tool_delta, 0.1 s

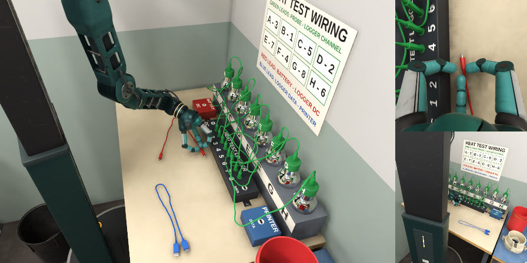R 26 780 800, 43 79 -44, -79 56 24, 20, tips 0 -19 136, 16 9 136, -16 9 136. Base. Camera 797, 1 65 76, 100 -1 0

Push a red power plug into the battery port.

R505508497500500500501t500500500i499500500m500500500 B500500500
